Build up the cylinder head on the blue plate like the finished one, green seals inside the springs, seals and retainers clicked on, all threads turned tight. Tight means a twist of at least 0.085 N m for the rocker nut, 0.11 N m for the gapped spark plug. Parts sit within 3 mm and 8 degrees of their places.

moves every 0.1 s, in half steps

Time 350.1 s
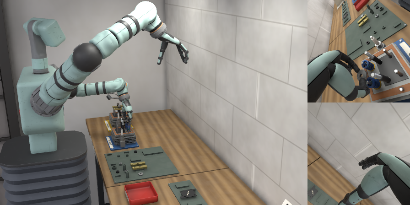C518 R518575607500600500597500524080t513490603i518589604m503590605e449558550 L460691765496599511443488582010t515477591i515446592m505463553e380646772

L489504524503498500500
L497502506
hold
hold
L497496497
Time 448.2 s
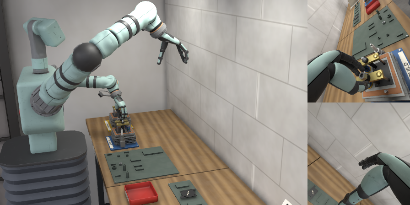C518 R518575607500600500597500524080t513490603i518589604m503590605e449558550 L451685765498600501425498566022t513478604i520443605m505444605e367631778

L499496499500392497500e445460503
L499496496500396497500i500501500
L499496493499396499500e478508494
L500496494500396497500
L501496499502392496500
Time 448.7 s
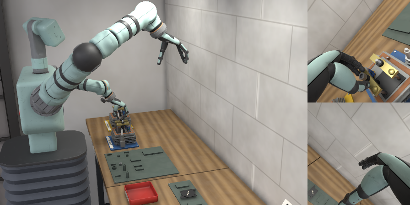C518 R518575607500600500597500524080t513490603i518589604m503590605e449558550 L451685764499600500404499472021t513478605i520444605m505443605e358630777

L500496500500390497500
L500496500501388499500
L499496499503392500500
L500494497503430500500
L500494497503472500500
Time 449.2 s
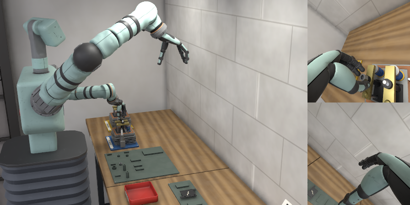C518 R518575607500600500597500524080t513490603i518589604m503590605e449558550 L452685764501600500457500410021t513478605i520444605m505443605e371649770

L497496497501494501500
hold
Lt500498500i500501500m500502500
Lt500495500i500505500m500505500
hold
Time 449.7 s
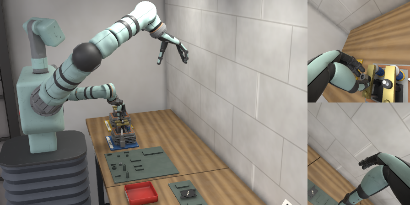C518 R518575607500600500597500524080t513490603i518589604m503590605e449558550 L452685764500600500458500409016t513475605i520447605m505446605e372650769

Lt499495500i500505500m500505500
Lt499495500i500505500m500505500
Lt500501500i500505500m500505500
Li500502500
Lt501492498i499503499m500503499
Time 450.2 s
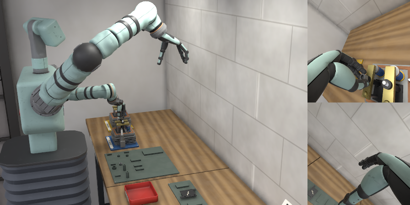C518 R518575607500600500597500524080t513490603i518589604m503590605e449558550 L452685764500600500458500409010t513474605i521451606m505452606e372650769

Lt501484495i498505498m500504497
Lt502480493i498508496m500507495
L497496500500502500500i498509496
L497498500500536500500m500508496
L499498501500582500500
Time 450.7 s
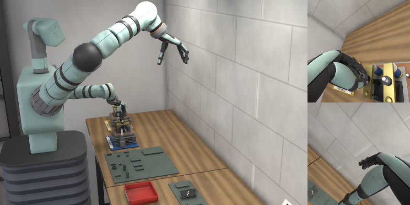C518 R518575607500600500597500524080t513490603i518589604m503590605e449558550 L452685764499600500441500419007t513471604i520451605m505452605e369648771

L497496500499606499500
L497496500499610499500
L499498499500610500500
L497496497501608499500e494424520
L499496499500602497500
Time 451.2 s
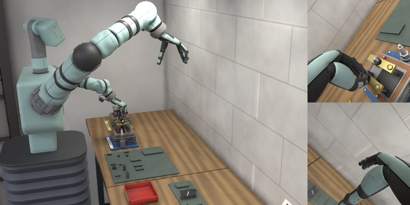C518 R518575607500600500597500524080t513490603i518589604m503590605e449558550 L452685764499600500400499509007t513470604i520450605m506451605e358625778

L499496501499598499500e524484508
L497494500501602499500
L499496499500608497500
L499496499499610499500t501484494i498512496
L497496497500610500500
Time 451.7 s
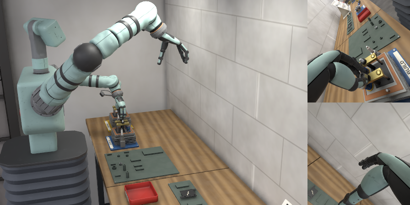C518 R518575607500600500597500524080t513490603i518589604m503590605e449558550 L452685764500600500454500589006t513470604i521450605m506451605e370630779

L497496497500610500500
L497496497500610500500
L497494497503610500500t501492497i498505498m500505498
L497494497503608500500t501500500i500499500m500501500
Lt501501500i500498500m500499500
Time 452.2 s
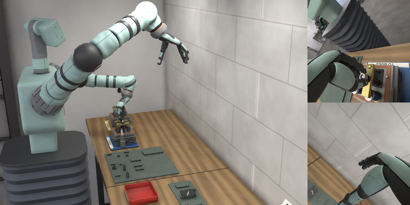C518 R518575607500600500597500524080t513490603i518589604m503590605e449558550 L452685764500600500550500587008t512472604i521450605m506451605e394632776

L496496498500470500500t501501500i500498500m500498500
L496496498500410500500t500501500i500498500m500497500
L496496501500392500500t500501500i500497500m500497500
L496498501500388500500t501504500i500495500m500495500
L497498500500388500500t501505500i499496500e408492507
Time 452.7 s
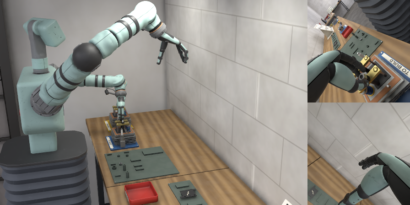C518 R518575607500600500597500524080t513490603i518589604m503590605e449558550 L451685764499600500468499595017t513475605i521446605m506446605e379631778

L500496500500388500500t500503500i499497500m500497500
L501496499501388499500t500501500
L501496499501392499500m500499500
L499496499500398497500e459454503
L497496494499402496500e469490496
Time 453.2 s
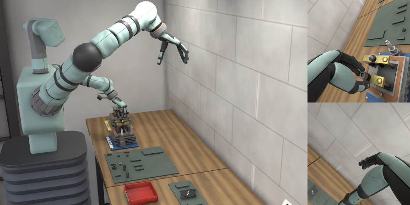C518 R518575607500600500597500524080t513490603i518589604m503590605e449558550 L451685765498600501403498524021t513478605i520444605m506444605e361621780

L499496493497402497500e476542487
L499496496499396499500
L500496500501392499500
L500496500503390497500
L500494497501390499500
